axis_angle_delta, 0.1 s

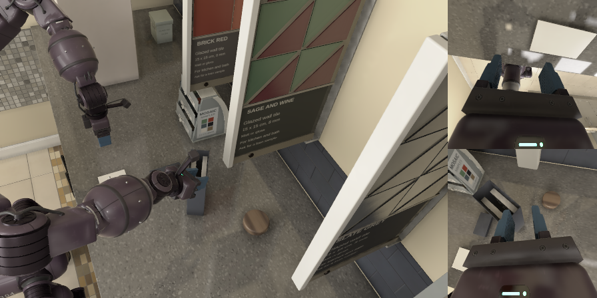R 710 -354 1174, 81 26 -53, 36 -93 9, 34. L 503 -13 1098, 1 1 -100, 0 -100 -1, 70. Camera 429 -949 2077, 34 56 -76, 90 -42 9

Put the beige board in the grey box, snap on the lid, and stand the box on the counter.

right position: -1.0 -1.9 -0.5; rotation: 0.06 -0.11 0.99 9.4; gripper: 7.4
left position: 0.0 0.0 0.0
